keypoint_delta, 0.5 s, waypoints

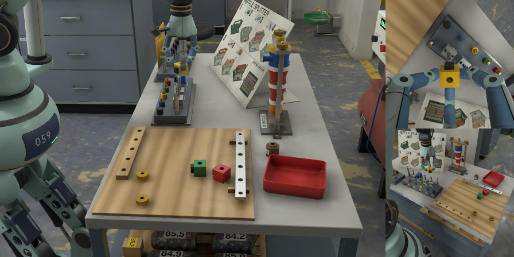R -46 464 1254, -2 100 0, -11 0 99, 28, tips 0 -25 146, 21 12 146, -14 8 144. Base. Camera 634, -1 48 88, 100 3 0

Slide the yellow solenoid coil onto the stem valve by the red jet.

R500507630478500519518501483t500512496i489487494m506495497 B500500500
